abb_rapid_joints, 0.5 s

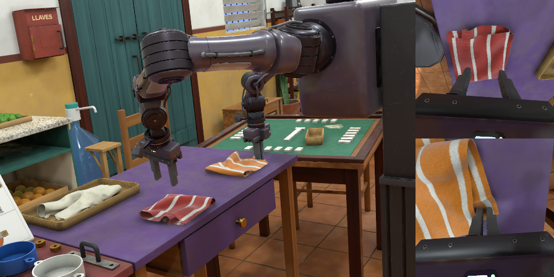R joints 94 42 -126 87 -57 4 -40, 501 -274 817, 0 -2 -100, -8 -100 2, 6. L joints 105 66 -121 109 -54 4 42, 483 258 917, 18 -26 -95, 98 1 18, 50. Torso joints 750. Base. Camera -427 1213 1341, 60 -77 -24, -80 -59 -11
T_ROB_R: MoveAbsJ [94.4,42.1,-126.4,87.5,-57.3,3.9,-39.6], vmax, fine, tool0;
T_ROB_R: g_MoveTo 6.1;
T_ROB_L: MoveAbsJ [105.0,65.7,-120.7,109.0,-54.0,4.5,41.7], vmax, fine, tool0;
T_ROB_L: g_MoveTo 50.0;
Set_torso [749.9];
Set_base [0.0,0.0,0.0];

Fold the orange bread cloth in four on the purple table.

T_ROB_R: MoveAbsJ [94.7,43.9,-126.8,87.5,-55.9,5.4,-44.0], vmax, fine, tool0;
T_ROB_R: g_MoveTo 29.0;
Set_base [0.0,0.1,0.0];
